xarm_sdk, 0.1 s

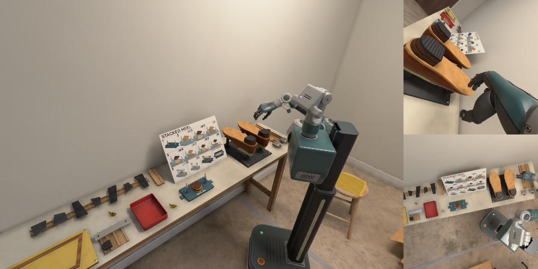R 260 -479 199, 40 -13 -91, 78 56 27, 58, tips 15 10 124, 24 83 125, 6 83 125, -10 40 66, -22 39 60. Base. Camera 340 989 937, 20 -82 -53, -97 -24 1
arm.set_servo_cartesian([260.1, -479.0, 198.7, 163.5, 19.2, 120.0])
arm.set_gripper_position(512)
arm.move_thumb(14.9, 10.3, 124.4)
arm.move_index(23.8, 83.3, 125.5)
arm.move_middle(6.5, 82.8, 125.3)
arm.move_ring(-10.2, 39.9, 66.2)
arm.move_little(-21.7, 38.8, 59.8)
base.move(0.0, 0.0, 0.0)

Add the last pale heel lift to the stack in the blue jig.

arm.set_servo_cartesian([210.5, -498.6, 155.2, 171.5, 10.3, 129.1])
arm.set_gripper_position(513)
arm.move_thumb(15.0, 9.5, 124.4)
arm.move_index(23.8, 83.8, 125.4)
arm.move_middle(6.4, 83.0, 125.4)
arm.move_ring(-10.2, 39.8, 66.2)
arm.move_little(-21.4, 38.8, 59.9)
base.move(0.1, 0.0, 0.0)
